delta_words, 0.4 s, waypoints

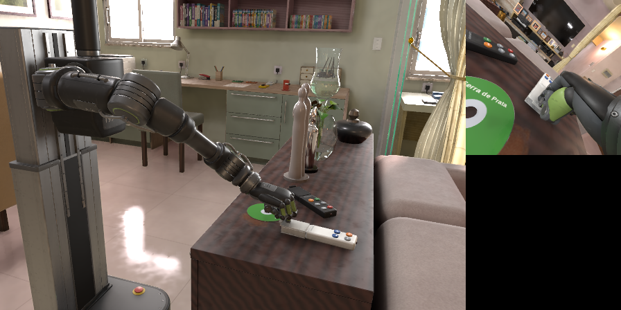R 158 454 874, 31 95 -6, 89 -31 -33, 0, tips 23 46 76, 21 53 110, 6 50 71, -12 46 64, -27 43 58. Camera 483, 1 30 95, 100 -3 0

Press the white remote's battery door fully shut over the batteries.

R left 4 up 31 away 1 tipleft 2t500501500i500501501m500500501r500500500l500500500
